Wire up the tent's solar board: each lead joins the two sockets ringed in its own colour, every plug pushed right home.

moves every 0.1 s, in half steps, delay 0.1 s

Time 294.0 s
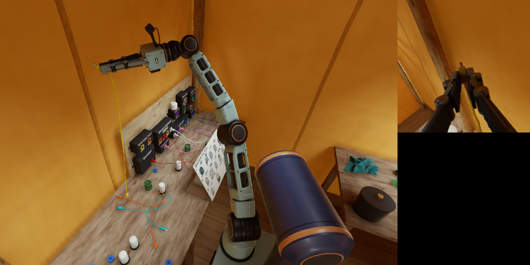C538 R429562408410515460460500592012e538619403

hold
hold
hold
hold
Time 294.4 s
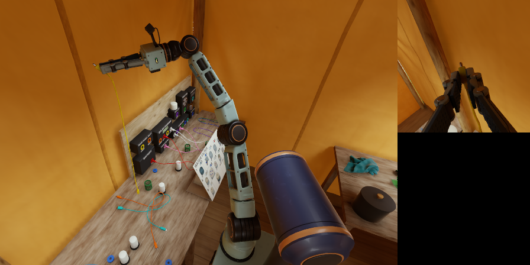C538 R429562408410515460460500592012e538619403

hold
hold
hold
hold
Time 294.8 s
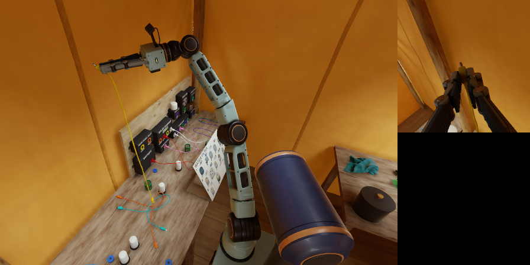C538 R429562408410515460460500592012e538619403

hold
hold
hold
hold
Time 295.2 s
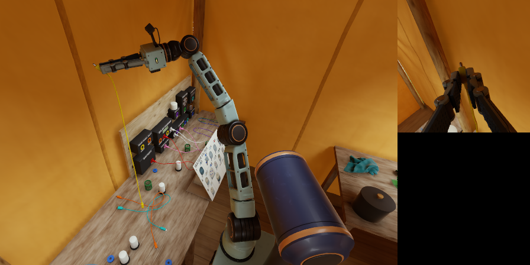C538 R429562408410515460460500592012e538619403

hold
hold
hold
hold
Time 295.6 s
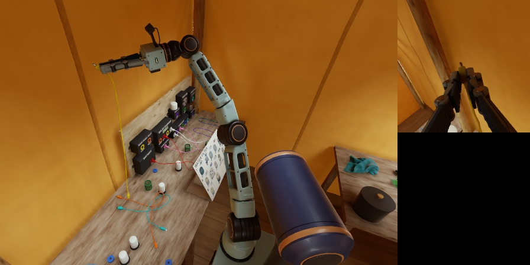C538 R429562408410515460460500592012e538619403

hold
hold
hold
hold
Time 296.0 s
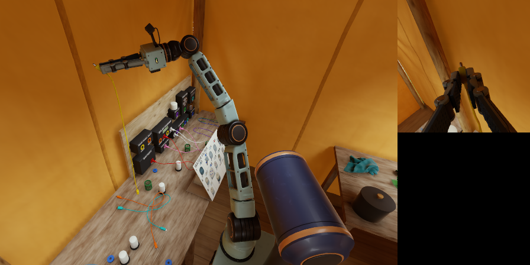C538 R429562408410515460460500592012e538619403

hold
hold
hold
hold
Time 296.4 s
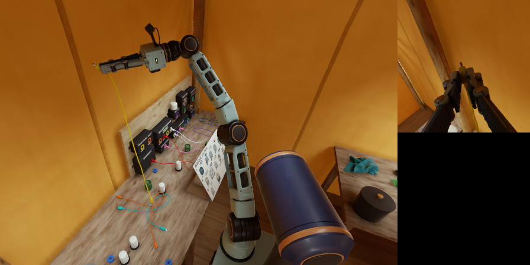C538 R429562408410515460460500592012e538619403

hold
hold
hold
hold
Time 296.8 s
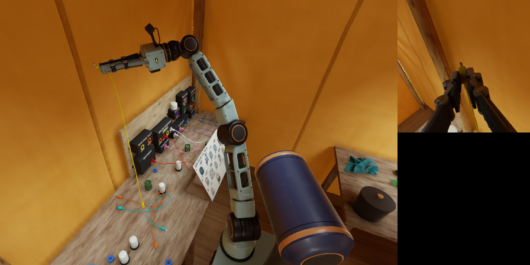C538 R429562408410515460460500592012e538619403

hold
hold
hold
hold
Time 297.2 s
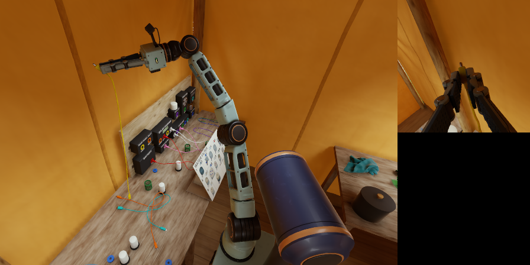C538 R429562408410515460460500592012e538619403

hold
hold
hold
hold
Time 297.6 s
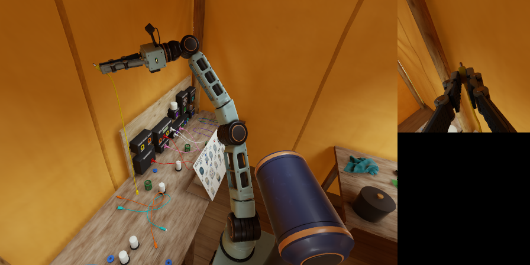C538 R429562408410515460460500592012e538619403

hold
hold
hold
hold
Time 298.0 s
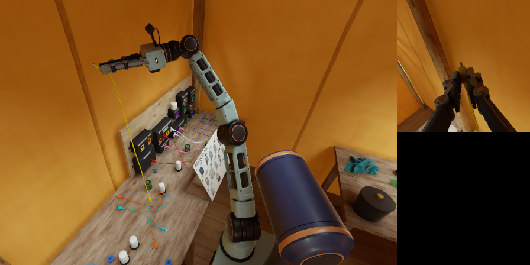C538 R429562408410515460460500592012e538619403

hold
hold
hold
hold
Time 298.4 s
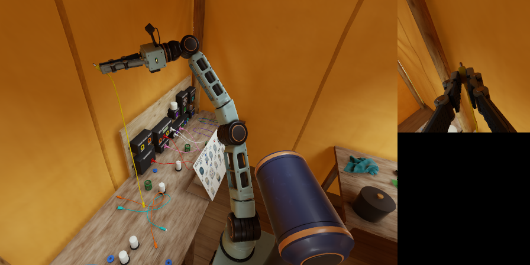C538 R429562408410515460460500592012e538619403

hold
hold
hold
hold
